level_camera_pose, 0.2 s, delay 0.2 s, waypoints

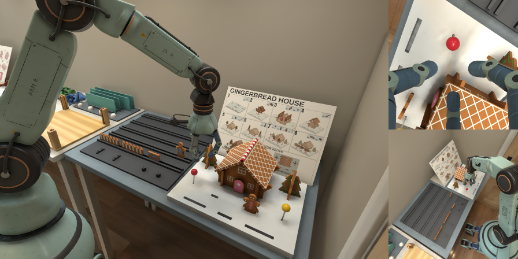R 28 425 601, -1 100 -4, 50 3 87, 43, tips 0 -30 147, 25 14 147, -25 15 147. Base. Camera 573, 0 49 87, 100 -1 0
R507606400499600496550503587043t500500500i500500500m500500500 B500500500

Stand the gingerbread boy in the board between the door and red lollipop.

R492612433497600494551507585043
